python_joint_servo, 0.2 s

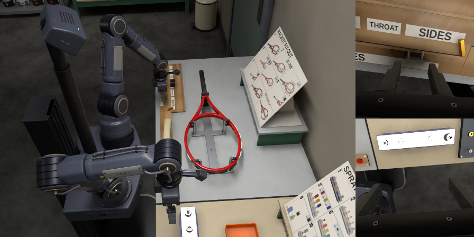R joints -46 -14 -43 88 -30 102 -3, 306 -387 345, 0 0 -100, 0 -100 0, 110. L joints 58 12 16 120 -30 38 -17, 279 439 35, 0 0 -100, 6 -100 0, 44. Torso joints 522. Base. Camera 322 -901 1231, 2 70 -72, 100 -5 -3
right.servo_j([-0.798, -0.248, -0.753, 1.530, -0.531, 1.789, -0.056])
right.gripper.move(0.110)
left.servo_j([1.014, 0.215, 0.284, 2.097, -0.529, 0.662, -0.294])
left.gripper.move(0.044)
torso.move(0.522)
base.move(0.000, 0.000, 0.000)

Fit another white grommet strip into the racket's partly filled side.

right.servo_j([-0.798, -0.248, -0.753, 1.527, -0.531, 1.791, -0.057])
left.servo_j([1.049, 0.253, 0.315, 2.104, -0.584, 0.630, -0.247])
